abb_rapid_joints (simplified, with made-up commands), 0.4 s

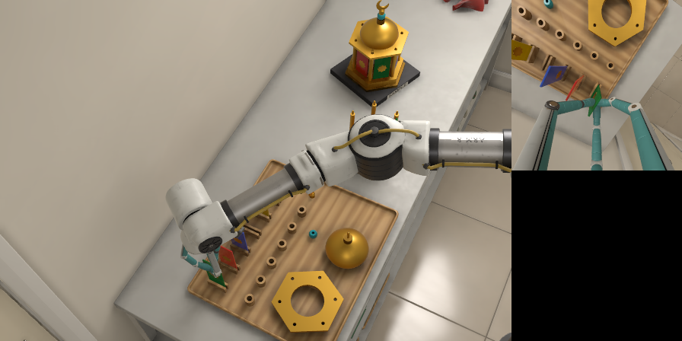R joints 82 -5 -97 44 88 -80 -35, 701 69 978, 0 0 -100, 9 100 0, 0, tips 0 -10 199, 4 3 199, -5 3 199. Torso joints 505. Base. Camera 268 535 2274, 28 -48 -83, -91 -40 -8
MoveAbsJ [81.6,-5.5,-96.9,43.8,88.2,-79.8,-34.9], v10, fine, tool0;
g_MoveTo 0.4;
Set_thumb [0.0,-9.6,199.0];
Set_index [3.9,2.9,199.3];
Set_middle [-4.7,2.7,199.0];
Set_torso [504.6];
Set_base [0.0,0.0,0.0];

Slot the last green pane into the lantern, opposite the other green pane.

MoveAbsJ [89.3,-2.5,-96.3,50.6,93.2,-85.1,-27.2], v200, fine, tool0;
g_MoveTo 2.3;
Set_thumb [0.0,0.3,195.6];
Set_index [-9.9,-5.1,192.7];
Set_middle [8.3,-5.3,193.1];
Set_torso [499.3];
Set_base [0.1,0.0,0.0];
